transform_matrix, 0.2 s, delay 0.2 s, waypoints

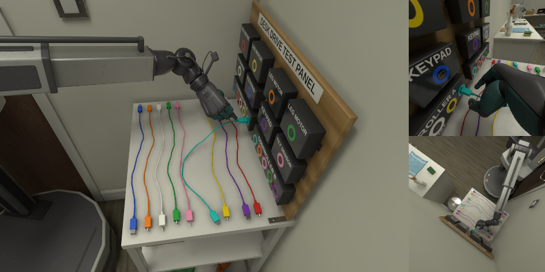R 802 339 113, 61 27 -75, 37 -93 -4, 9, tips 14 28 121, 15 69 123, 7 34 76, -8 30 71, -18 31 63. Base. Camera 778 -288 644, -8 69 -72, 99 13 2
matrix: 0.705 0.367 0.606 0.802 0.249 -0.929 0.273 0.339 0.664 -0.042 -0.747 0.113; gripper: 0.009; thumb: 0.014 0.028 0.121; index: 0.015 0.069 0.123; middle: 0.007 0.034 0.076; ring: -0.008 0.030 0.071; little: -0.018 0.031 0.063
base: 0.000 0.000 0.000

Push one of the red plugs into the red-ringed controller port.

matrix: 0.619 0.622 0.479 0.769 0.437 -0.780 0.448 0.359 0.653 -0.068 -0.754 0.123; thumb: 0.014 0.027 0.122; index: 0.015 0.068 0.123; middle: 0.007 0.037 0.086; ring: -0.009 0.031 0.077; little: -0.017 0.032 0.068
base: 0.000 0.001 0.000
